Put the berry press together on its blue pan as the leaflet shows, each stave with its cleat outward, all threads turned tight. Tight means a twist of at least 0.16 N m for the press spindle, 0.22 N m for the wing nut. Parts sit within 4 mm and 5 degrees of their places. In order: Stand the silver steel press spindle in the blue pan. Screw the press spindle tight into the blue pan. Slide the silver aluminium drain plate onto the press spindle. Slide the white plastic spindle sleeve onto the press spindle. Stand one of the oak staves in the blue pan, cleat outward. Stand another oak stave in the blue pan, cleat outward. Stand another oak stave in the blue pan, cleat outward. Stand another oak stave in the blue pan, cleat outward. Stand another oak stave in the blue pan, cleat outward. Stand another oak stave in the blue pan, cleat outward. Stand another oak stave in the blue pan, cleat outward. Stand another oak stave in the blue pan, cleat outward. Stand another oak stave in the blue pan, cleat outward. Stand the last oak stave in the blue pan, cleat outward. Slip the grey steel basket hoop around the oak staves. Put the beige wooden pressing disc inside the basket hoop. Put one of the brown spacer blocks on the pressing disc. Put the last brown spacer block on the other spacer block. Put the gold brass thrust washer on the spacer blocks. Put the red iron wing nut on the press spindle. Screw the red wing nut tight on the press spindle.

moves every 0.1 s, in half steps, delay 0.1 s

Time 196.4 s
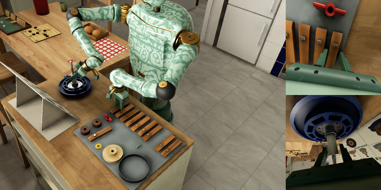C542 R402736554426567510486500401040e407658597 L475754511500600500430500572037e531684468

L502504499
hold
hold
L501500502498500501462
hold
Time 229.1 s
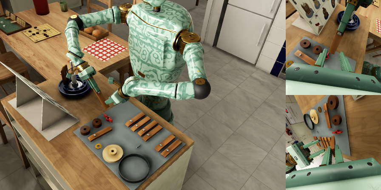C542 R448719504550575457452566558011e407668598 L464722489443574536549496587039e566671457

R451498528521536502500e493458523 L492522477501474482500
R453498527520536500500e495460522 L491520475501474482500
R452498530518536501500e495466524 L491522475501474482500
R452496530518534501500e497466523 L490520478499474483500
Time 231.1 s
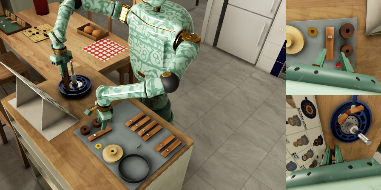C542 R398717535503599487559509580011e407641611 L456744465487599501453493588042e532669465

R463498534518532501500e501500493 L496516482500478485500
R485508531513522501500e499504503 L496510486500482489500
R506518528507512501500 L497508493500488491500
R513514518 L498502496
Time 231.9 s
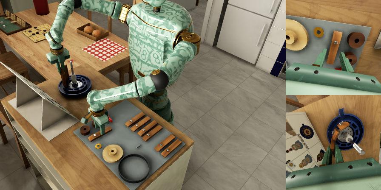C542 R392720543500600500576500565011e407640611 L454748461500600501438500578042e522671470

R505506502 L501506502
R505508502 L501510502498500501500
R503508503 L500512500498502501500
R503508503 L500512500
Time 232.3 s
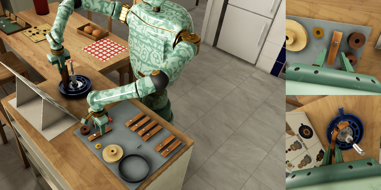C542 R393721544500600500576500565011e407641611 L454750461500600500438500578042e522672470

R503510503 L500508500
R503512501 L500506500
R503512501 L502506499
R502510499 L503508501
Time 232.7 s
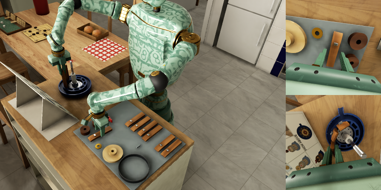C542 R393723544500600500576500565011e406642611 L454752461500600500438500579042e522673471

R502510499 L503508501
R502510499500500500500 L501508502
R502510499 L500506500
R500512500 L500508500
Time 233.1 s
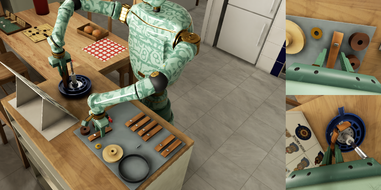C542 R393726544499600500576500565011e406643610 L454754461500600500438500579042e522674471

R501512502 L500508500
R501510502 L501506502
L501502502
R502504499
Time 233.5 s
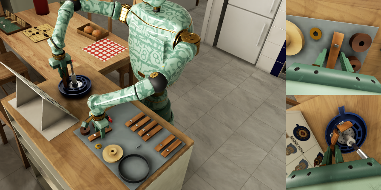C542 R393728544500600500576500565011e406644610 L454755461500600500438500579042e521675472

hold
hold
R500500500 L500500500
hold
hold
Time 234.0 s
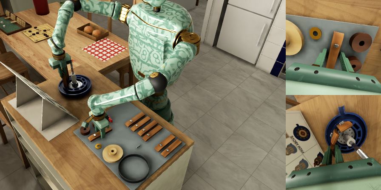C542 R393728544500600500576500565011e406644610 L454756461500600500438500579042e521676472

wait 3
R500498500
hold
hold
R501500502500500500513 L502498499500500500460
L502498499500500500460
L500500500500500500460
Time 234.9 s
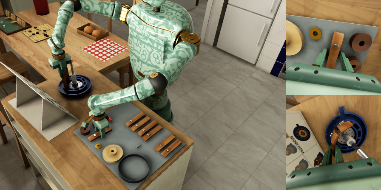C542 R393728544500600500576500565016e406644610 L454756461500600500438500579042e521676472

R502498499 L501500502500500500490
R502492499 L501490502500500500490
R502478499 L500472500500502500490
R502464499498496501500 L499458503500508504500
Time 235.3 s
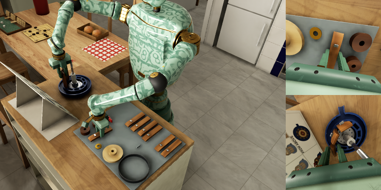C542 R393728544500600500576500565024e406644610 L454755461500600500438500579026e522675471

R502452499495492502500 L499454507502518510500
R504452498490486502500 L495460513503528516500
R507460497486478502500 L491470524504532518500
R513474494484474503500 L489476535504534518500
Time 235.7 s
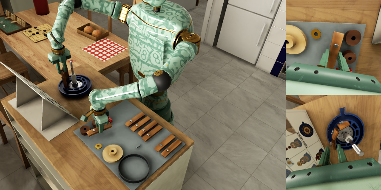C542 R393719543499600496572504569024e407641613 L453747462493600501448496585026e526670468

R518484492484472503500 L489480540504534518500
R525490491484472503500 L490482542504532518500
R530492489481472502500 L488482542505532517500
R534494487481472502503 L489482544505534517500
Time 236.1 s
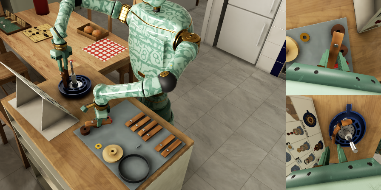C542 R397715542499599484557514581024e406641620 L451743470481598506471489595026e531670465

R532496488482472504500 L487484545504534518500
R534496487482472504500 L490484546504532518500
R536496488482472504500 L490484546504532518500
R536496488481472502500 L490482546504534518500
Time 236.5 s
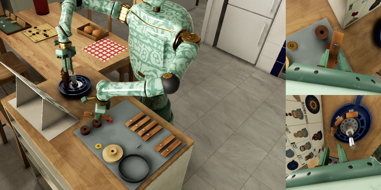C542 R404714539501596471539526588027e405644626 L448739479472595515497484599026e534671464

R535496489483472501500 L489482544504534518500
R535496489484472503500 L490482546504532518500
R536496488482472504500 L490484546505532517500
R537496490481472502500 L490482546505532517500
